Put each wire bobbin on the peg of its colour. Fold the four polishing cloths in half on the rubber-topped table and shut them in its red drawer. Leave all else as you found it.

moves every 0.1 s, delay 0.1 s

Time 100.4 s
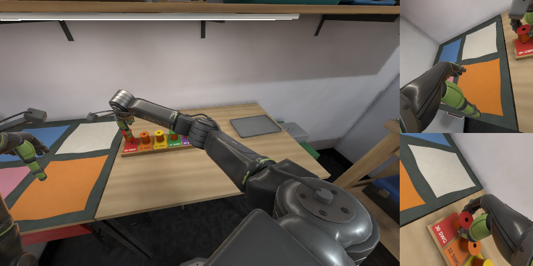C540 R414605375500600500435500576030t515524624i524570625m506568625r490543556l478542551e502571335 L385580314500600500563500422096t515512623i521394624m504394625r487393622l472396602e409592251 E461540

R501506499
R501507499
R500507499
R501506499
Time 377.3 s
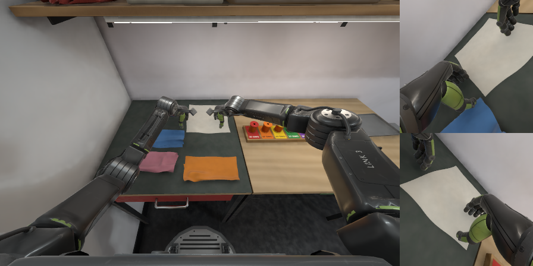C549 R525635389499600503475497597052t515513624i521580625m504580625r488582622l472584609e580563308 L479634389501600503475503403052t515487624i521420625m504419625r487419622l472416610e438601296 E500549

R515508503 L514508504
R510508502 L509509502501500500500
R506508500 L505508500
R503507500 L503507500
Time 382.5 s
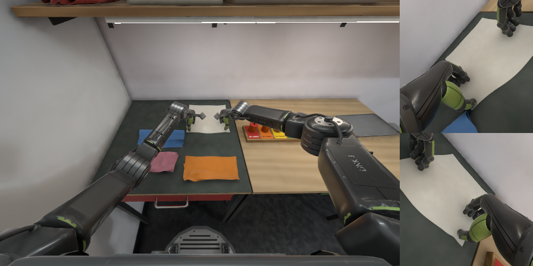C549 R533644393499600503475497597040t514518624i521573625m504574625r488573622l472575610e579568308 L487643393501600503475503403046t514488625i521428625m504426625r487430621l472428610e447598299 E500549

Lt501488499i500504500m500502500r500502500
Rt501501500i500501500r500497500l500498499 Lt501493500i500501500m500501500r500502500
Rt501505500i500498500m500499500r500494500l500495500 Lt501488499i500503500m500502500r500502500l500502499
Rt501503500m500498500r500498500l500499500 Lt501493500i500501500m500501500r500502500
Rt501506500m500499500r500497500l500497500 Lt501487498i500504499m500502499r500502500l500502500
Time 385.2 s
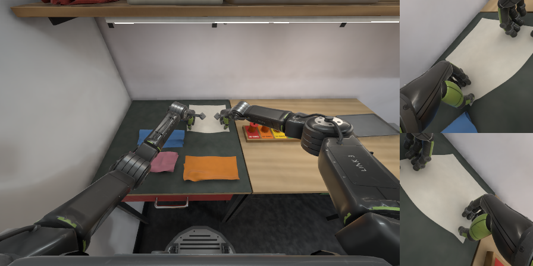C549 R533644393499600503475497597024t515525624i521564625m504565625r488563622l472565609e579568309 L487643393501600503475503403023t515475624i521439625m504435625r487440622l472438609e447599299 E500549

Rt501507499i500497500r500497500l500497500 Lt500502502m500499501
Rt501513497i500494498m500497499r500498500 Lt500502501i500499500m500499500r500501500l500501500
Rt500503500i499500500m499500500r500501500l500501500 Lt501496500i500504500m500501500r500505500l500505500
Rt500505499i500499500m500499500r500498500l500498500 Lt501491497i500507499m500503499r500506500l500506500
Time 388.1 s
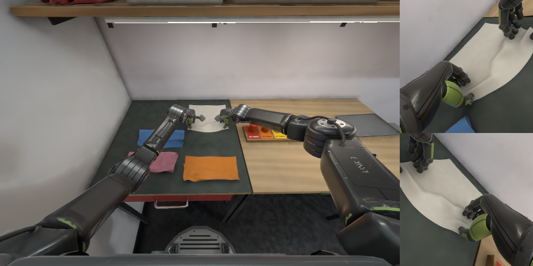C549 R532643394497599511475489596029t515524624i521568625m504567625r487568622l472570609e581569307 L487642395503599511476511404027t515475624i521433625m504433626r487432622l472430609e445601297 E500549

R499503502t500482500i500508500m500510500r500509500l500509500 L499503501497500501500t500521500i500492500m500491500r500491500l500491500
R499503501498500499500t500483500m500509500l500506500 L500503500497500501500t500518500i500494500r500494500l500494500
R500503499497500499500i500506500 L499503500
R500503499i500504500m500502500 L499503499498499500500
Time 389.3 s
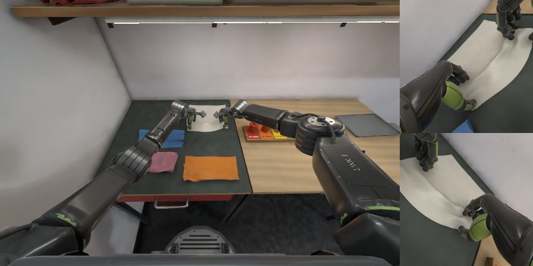C549 R532644396499600504475496597029t516527623i521567624m504574624r487570622l472573609e576569309 L488643397501600504475505403051t514489625i521424625m504423626r487423622l472421609e448594302 E500549

Rt500498501i500501501r500497500l500496500 Lt502497500
Rt500499501i500500501m500498500r500497500l500497500 L498503499500500500500t502500500i500502500m500502500r500502500l500501500
Rt500498501i500501501m500499500r500499500l500499500 Lt501495500l500502500
Rt500496500i500503500m500501500r500503500l500503500 Lt500494500
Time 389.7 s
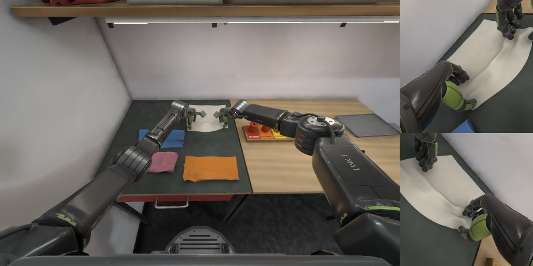C549 R532644396499600504475496597029t515526624i521568625m504571625r487566622l472568609e576569309 L488643397501600504475504403049t515489625i521424626m504424626r487424622l472422609e448594302 E500549

Rt500494500i500506500m500503500r500508500l500508500 L499502498
Rt500494501i500506500r500508500l500508500
Rt500493501 Lt500494500
Rt500492501 Lt501495500i500502500m500502500r500507500l500506500
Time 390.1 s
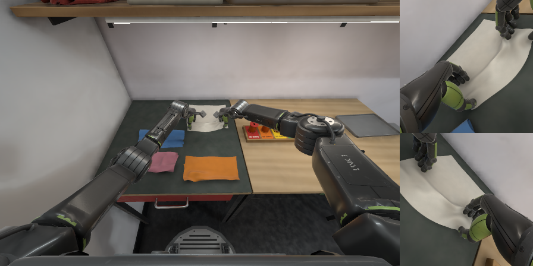C549 R532644396499600504475496597034t515525623i521573625m504574625r487574622l472576609e575569309 L488643396501600504475504403048t515488625i521425625m504425626r487425622l472423609e448594302 E500549

Rt500492501 Lt501490499i500505499m500503499
Rt500491501 Lt501493499i500503499m500502499
Lt501487498i500505499m500503499l500503500
Rt500494501i500499500m500499500r500498500l500499500 Lt500494499i500501500m500501500r500502500
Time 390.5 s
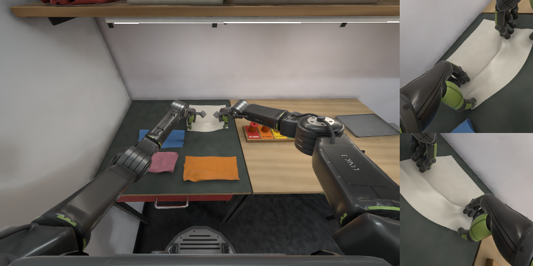C549 R532644396499600504475496597037t515522624i521574625m504574625r487575622l472577609e575569309 L488643396501600503475504403043t515486624i521429625m504428625r487432622l472429609e448594302 E500549

Rt500501500i500498500r500494500l500494500 Lt501490499i500503500m500502500l500502500
Rt501508499i500495499m500498499 Lt500495500i500499500m500500501
Rt501513498i500493499m500497500 Lt501489499i500502500m500502500
Rt501513498 Lt501494500i500500501m500501500r500501500l500501500
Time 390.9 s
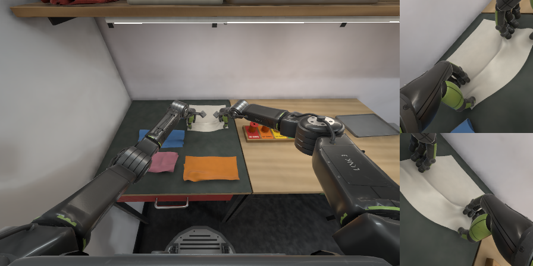C549 R532644396499600504475496597033t515523624i521571625m504572625r487569622l472571609e575569309 L488643396501600504475504403038t515483624i521431625m504429625r487433622l472431609e448594302 E500549

Rt501510498m500497500r500498500l500498500 Lt500499501i500498501r500496500l500496500
Rt500507499i500497500m500497500r500497500l500497500 Lt501496500i500499500m500501500r500502500l500502500
Rt500503500i500498500r500496500l500496500 Lt501489499i500503499m500503500
Rt500499501i500499500 Lt501483497i500507498m500504499
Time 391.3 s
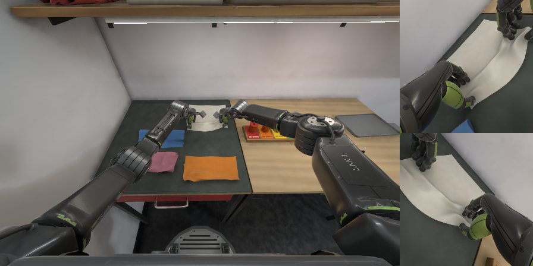C549 R532644396499600504475496597020t516533622i521566624m504569625r487567622l472569609e575569309 L488643396501600504475504403036t515482625i521430625m504430625r487432622l472429609e448594302 E500549

Rm500498500r500497500l501497500 Lt500496500i500500501m500499500r500500499l501500500
Rt500498501i500501501 Lt500499500m500500501l501500500
Rt500497501i500502501r500500499l501500500 Lt501497499i500500501m500501500r500502500l500503500
Rt499495502r500503500l500503500 Lt501491498i500505498m500504499
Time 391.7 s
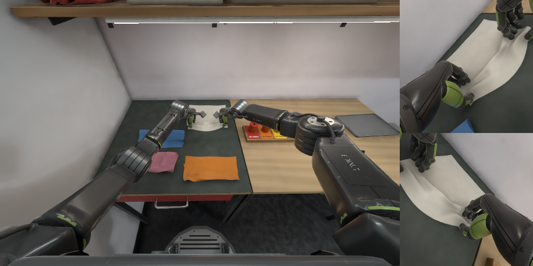C549 R532644396499600504475496597019t516532623i521566625m504567625r487563622l473566609e575569309 L488643396501600504475504403028t515474624i521432626m504432625r487434621l473433609e448594302 E500549

Lt501487498i500507498m500505499r500503501
Rt499494501 Lt501488497r500502500
Rt500497500m500501500r500497500l500497500 Lt501491498i500503500m500503500r500502500l500501500
Rt500504499i500497499m500499500r500496500l500495500 Lt501494499i500503500m500503500r500503500l500503500
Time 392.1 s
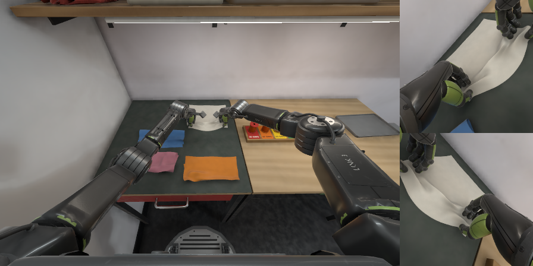C549 R532644396499600504475496597020t515531624i521567625m504567625r487566622l473568609e576569309 L488643396501600504475504403013t516465622i521438624m504436624r487437622l472436609e448595301 E500549

Rt501510498i500494499m500498500
Rt501513497i500493498m500497499r500498500 Lt500497500i500503500m500503500r500503500l500503500
Lt500500501i500501500r500503500l500503500
Ri500497499m500498499r500498500l500499500 Lt499503501r500503500
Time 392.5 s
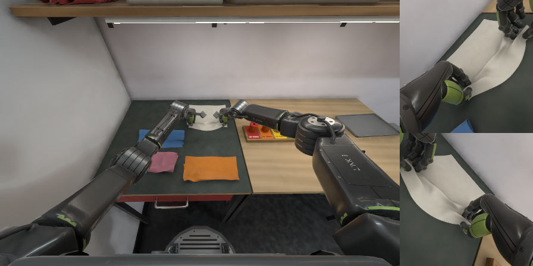C549 R532644396499600504475496597008t516540622i521560624m504565624r487562622l473563609e576569309 L487643396501600504475505403005t516460621i521441624m504438625r487441622l472439609e448595301 E500549

Rt500499500i500500501m500499500 Lt499504502m500503500r500503500l501503500
Rt500501500i500499500m500498500 Lt499504501i500499500m500502500r500501500l501501500
Rt500502500i500498500l500499500 Lt499505501i500498501m500501500r500497500l500498500
Rm500498500r500499500 Lt499506501i500497501m500499500r500494500l500494500
Ri500498500m500498500l500498500 Li500497501r500494500l500494500
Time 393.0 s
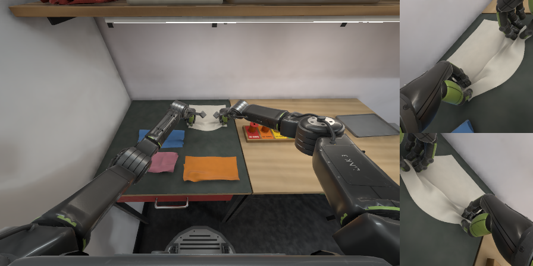C549 R532645395499600504475496597002t516543621i521559624m504563624r488560622l473563609e576569309 L488643396501600504475505403009t516463623i521441624m504439625r487443622l473441609e448595301 E500549

Rt500500501i500499500r500498500 Lt500505502
Rt500497501i500500501l500498500 Lt500505502m500499500
Rt499496502m500500501r500498500 Lt500506502
Rt499496501i500501500r500498500l500498500 L499501498t500507502
Rt499495501i500502500 Lt499508502
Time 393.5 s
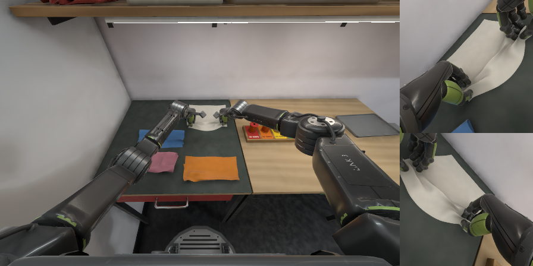C549 R532644396499600504475496597003t516542622i521558625m504561624r488558622l473560609e576569309 L487643396501600504475505403012t515465624i521438625m504438625r487437622l473435609e448595301 E500549

Rt499496501r500498500 Lt499508502
Rl500499500 Lt499509502
Rt500496502
R500499498502500501500 L499501497502500500500t499510501
R500499498504500501500i500500501 L499501496504500499500
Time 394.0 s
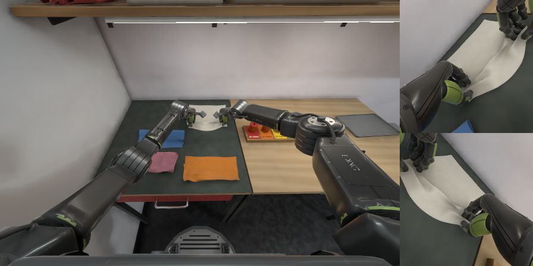C549 R532644396499600504475496597005t516540623i521560625m504561625r488556622l473558609e576569309 L488643396501600504475505403014t515466624i521438625m504437625r487437622l473435609e448595301 E500549

R500499497504500501500 L498501496504500499500t500509501
R500499497504500501500 L498501497504500499500
R500499497504500501500 L499501497503500499500t500508502
Rt499491501i500502500m500501501r500507500l500506500 L499501497502500499500
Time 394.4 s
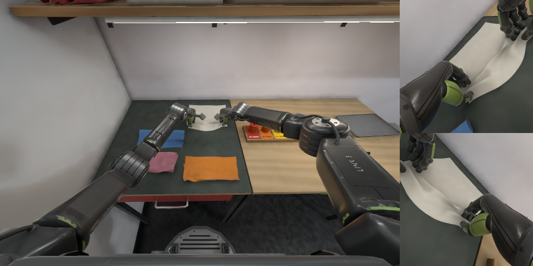C549 R532644396498600509475490596007t516539624i521560626m504561625r488556622l473558609e578569308 L487643396502599510475510404017t515469624i521438625m504437625r487437622l473435609e445598299 E500549

Rt499489501 Lt500507502
R499500499501500500500t499488501m500501500l500506500
R499500498t499489501
Lt500506501
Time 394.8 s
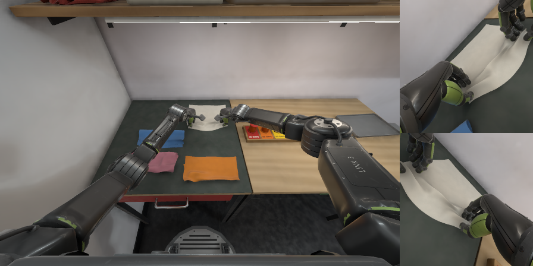C549 R532644396497599513475487596013t516534623i521562626m504562626r488562622l473564609e580570307 L488642396503599513475513404017t515470625i521438625m504437625r487437622l473435609e445599298 E500549

Rt499491502
Rt499494502i500498500m500498500r500498500l500498500 Lt500502500i500502500m500502500r500502500l500502500
Rt500499500i500497499m500499500r500494500l500494500 Lt500497499i500501500m500501500r500505500l500505500
Rt501506498i500495498m500498499l500494500 Lt500498500r500502500l500503500
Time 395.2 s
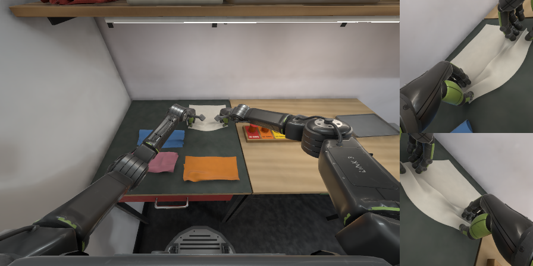C549 R532644396497599513475487596015t515531624i521561626m504562625r488562622l472564609e580570307 L487642396503599513475513404016t515469624i521439625m504438625r487438622l473436609e445599298 E500549

Rt500499501i500499500m500499500r500498500l500497500 Lt500496499i500501500r500504500l500504500
R499500499t500500501r500498500l500498500 Lt501492498i500504499m500501500
Rt500504499i500498500m500499500 Lt502486496i500507498m500503499r500503500
Rt500499501i500501500m500500501r500499500 Ll500501500
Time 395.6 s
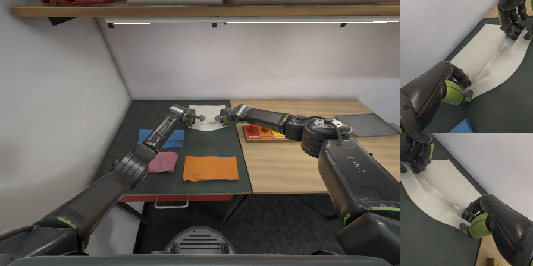C549 R532644396497599513475487596012t515533624i521560625m504560625r487557622l472559609e580570308 L487643396503599512475513404009t515464623i521441625m504439625r487442622l472441609e445599298 E500549

Rt500502500i500499500m500499500r500498500l500498500 Lt499505501i500497501m500500501r500499500l500499500
Rt501507498i500497499m500498499 Lt499510503i500495502m500499501r500496500l500496500
Rt500501500i500500501m500499499r500501500l500501500 Lt499507502i500496501r500501500l500501500
Rt500504500i500499500m500499500r500499500l500499500 Lt500498500i500502499m500501499r500503500l500503500
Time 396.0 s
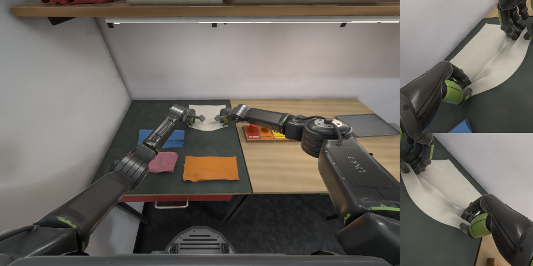C549 R532644396497599513475487596007t515536623i521557625m504559625r487555622l472557609e580570307 L487643396503599513475513404008t515462623i521440625m504440625r487441622l472439609e445599298 E500549

Rt501507498i500498499m500498500 Lt501491498i500506498m500503499
Rt501512496i499494497m500496499r500498500 Lt501489497i500507498m500503499
Rt500499501i500500501m500500501r500500499 Lt501491497
Rt500498501i500501501m500501500r500499500 Lt501493497i500505499m500502499r500501500l500501500
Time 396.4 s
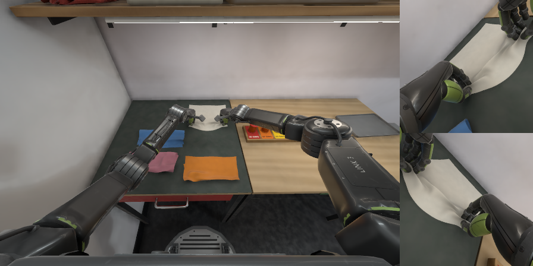C549 R532644396497599513475487596001t516541622i521556624m504557624r487554622l472556609e580570307 L487643396503599512475513404000t516457622i521443624m504443624r487445622l472443609e445599298 E500549

Rt500504499i500498500m500500499r500499500l500499500
Rt501509497i500494498m500497499r500498500l500498500 Lr500501500
Rt501510497 Ll500501500
hold
Ri499494498m500497499r500499500
Rt501510497m500496499l500499500 Lt501493498
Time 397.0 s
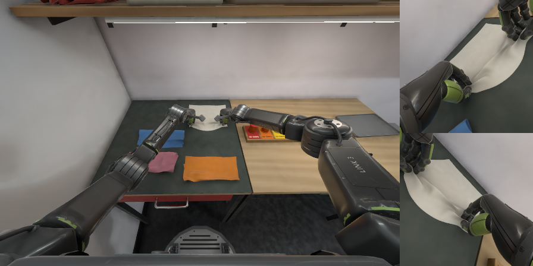C549 R532644395497599513475487596000t516541623i521556625m504557625r487552622l472554609e580570307 L487643396503599512475513404000t516457622i521444625m504443624r487446622l472444609e445599298 E500549

Rr500499500
Ri500493498r500499500 Lr500501500
Rt501510496m500496498r500499500l500499500 Lt501493497i499506498m500502500
Ri500492497r500499500 Ll500501500
Rt501511496r500499500
Lt501492497
hold
R500500498
hold
Lm500502499
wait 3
R500498499 L499498499
R499497499 L499496500
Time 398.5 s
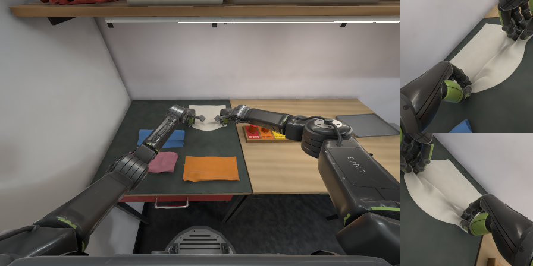C549 R532644395497599513475487596000t516542623i521556625m504557625r487550622l472553609e580570307 L487643396503599512475513404000t515457622i521444625m504444624r487447622l472445609e445599298 E500549

R499495499 L499494500
R499492499 L499492499
R499490500 L499491500501500500500
R499488501501500500500 L499489501
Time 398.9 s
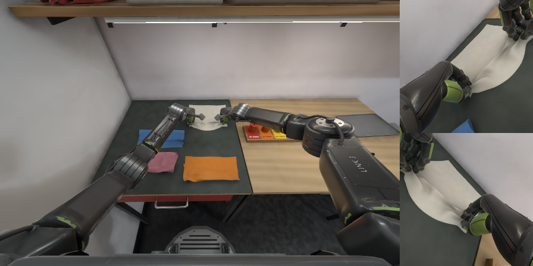C549 R532642396497599513475487596000t516542623i521556625m504557625r487550622l472553609e580569307 L487641396503599512475513404000t515457622i521444625m504444624r487447622l472445609e444599298 E500549

R500486501 L499486501502500500500
R501486501502500501500 L499485502
R500485502 L499486502502500499500e497494505
R500485503502500500500 L500485502
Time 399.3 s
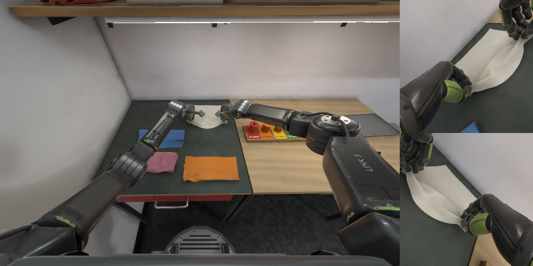C549 R532637397496599515475485596000t516542623i521556625m504556625r487550622l472553609e582567307 L487635398503599515476515404000t515457622i521444625m504444624r487447622l472445609e444598299 E500549

R500485502502500500500 L499486502502500500500
R500486502502500501500 L499485502502500500500
R500486502 L498485502
R499487502501500500500 L499487502501500499500
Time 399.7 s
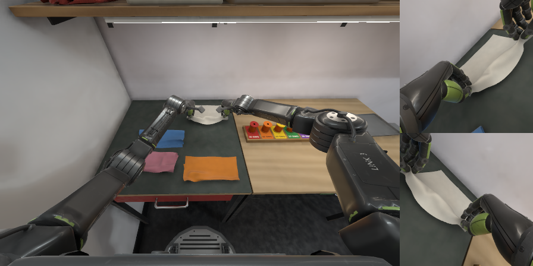C549 R532631399495598517476482595000t516542623i521556625m504556625r487550622l472553609e583564307 L487629399504598517476518405000t515457622i521444625m504444624r487447622l472445609e442596300 E500549

R499488501502500500500 L499489502502500499500
R499491500 L499492501
R500494500 L499494500
hold
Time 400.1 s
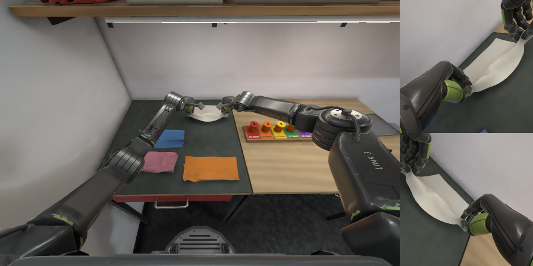C549 R532627400495598519476480595000t515542623i521556625m504556625r487550622l472553609e583562307 L487626400505598519476520405000t515457622i521444625m504444624r487447622l472445609e442595301 E500549

hold
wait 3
R500497498 L499497499
R500495498501500500500 L499495499501500500500
R500490499502500501500 L499490499503500499500
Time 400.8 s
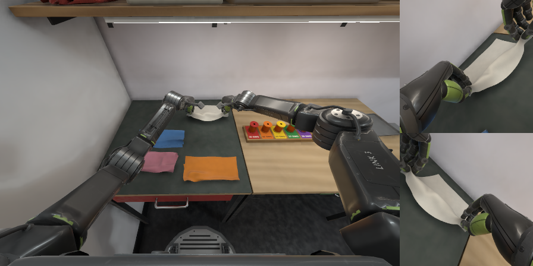C549 R532626400495598519476480595000t515542623i521556625m504556625r487550622l472553609e583562307 L487625400505598519476520405000t515457622i521444625m504444624r487447622l472445609e442595301 E500549

R500486499503500501500 L499487499503500499500
R500482499504500501500 L498483499504500499500
R500481499504500501500 L498481499504500499500
R500481499504500501500 L499482499504500499500
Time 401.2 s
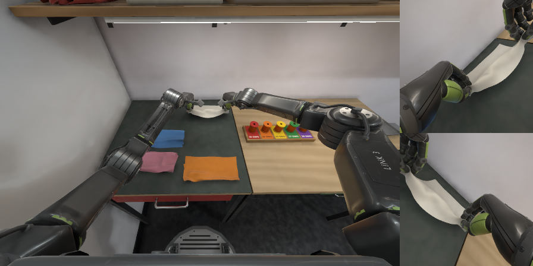C549 R533620401493597524476475594000t515542623i521556625m504556625r487550622l472553609e586560306 L486619401506597525476525406000t515457622i521444625m504444624r487447622l472445609e440595301 E500549

R500480499504500501500 L499481499504500499500
R500480497504500501500 L499480497504500499500
R500480495504500501500 L499479496504500499500
R500479494504500501500 L500479494503500499500
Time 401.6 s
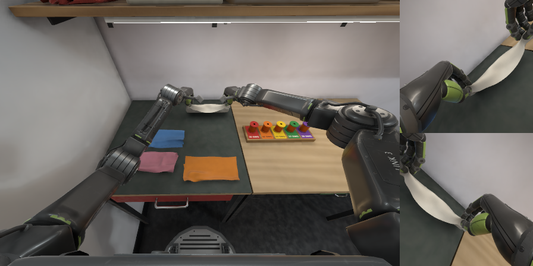C549 R533613401492595529477470592000t515542623i521556625m504556625r487550622l472553609e590558305 L486612401508595530477531408000t515457622i521444625m504444624r487447622l472445609e439595301 E500549

R501478494503500500500 L500479494503500499500
R500479493503500500500 L500479493503500499500e491495503
R500480492503500501500 L500480492503500499500e487492504
R500481489502500501500 L500481489503500500500e489494502
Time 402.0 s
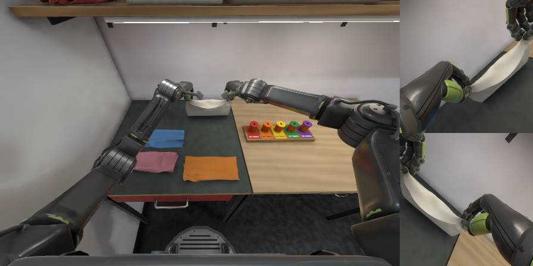C549 R533604399491593535477464591000t515542623i521556625m504556625r487550622l472553609e594555303 L486603399509594534477535409000t515457622i521444625m504444624r487447622l472445609e436595301 E500549

R500481486502500501500 L500482486502500500500e489495501
R500484484502500500500 L500483485501500499500e487495501
R500485484502500500500 L500484484501500499500e489496501
R500485484 L500485484502500500500
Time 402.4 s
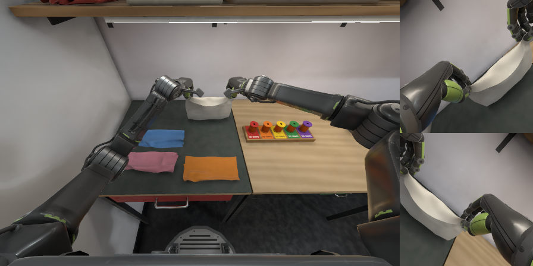C549 R534595393491592538477461589000t515542623i521556625m504556625r487550622l472553609e599552300 L487594393510592538478539411000t515457622i521444625m504444624r487447622l472445609e430593301 E500549

R500486483501499500500 L501486483
R500489482e508493493 L500489482
R500492481 L500492481
R500493480500500500500 L500494480
